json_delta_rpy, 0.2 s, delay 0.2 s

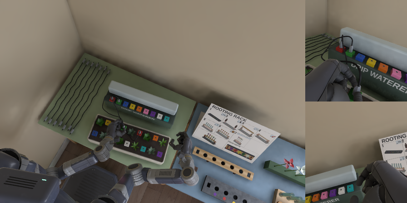R 518 -360 301, 27 73 -63, 94 -34 0, 11, tips 17 28 106, 17 66 108, 6 44 74, -10 40 66, -21 39 59. L 497 -78 134, 57 -49 -66, -67 -74 -4, 3, tips 18 -33 107, 19 -57 108, 7 -45 62, -10 -43 56, -22 -42 51. Base. Camera 200 -272 1477, 36 7 -93, 40 -91 8

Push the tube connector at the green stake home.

{"right": {"position": {"x": 0.4, "y": -0.1, "z": -0.2}}, "left": {"position": {"x": -0.2, "y": -0.4, "z": 11.7}, "grip": 0.10, "thumb": {"thumb_x": 0.1, "thumb_y": 1.5, "thumb_z": 0.5}, "index": {"index_x": 0.0, "index_y": -1.1, "index_z": 0.0}}}
